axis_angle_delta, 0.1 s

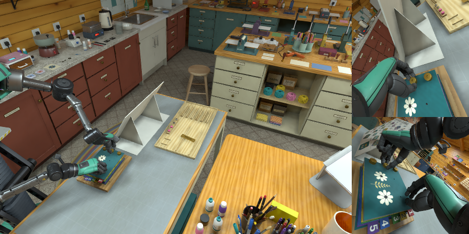R 520 77 81, 32 28 -91, 66 62 42, 3, tips 15 38 124, 23 56 126, 6 56 126, -10 40 66, -21 39 60. L 511 226 81, 1 1 -100, 4 -100 -1, 13, tips 16 -32 124, 24 -60 125, 7 -59 125, -10 -40 62, -21 -40 55. Base. Camera 988 -568 977, -12 78 -61, 99 16 1

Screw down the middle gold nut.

right position: -0.1 -0.1 -0.8; rotation: -0.73 0.68 -0.06 0.6; gripper: 1.6; thumb: 0.0 -1.3 0.3; index: 0.0 -0.1 0.0; middle: 0.0 -0.1 0.0; ring: 0.0 0.0 0.0; little: 0.0 0.0 0.0
left position: 0.2 0.1 -0.2; rotation: 0.00 0.00 -1.00 26.9; gripper: 0.1; thumb: 0.1 -1.0 -0.3; index: -0.1 0.6 -0.2; middle: -0.1 0.5 -0.2; ring: 0.0 0.0 -0.2; little: 0.0 0.0 -0.1
base: 0.0 0.0 0.0
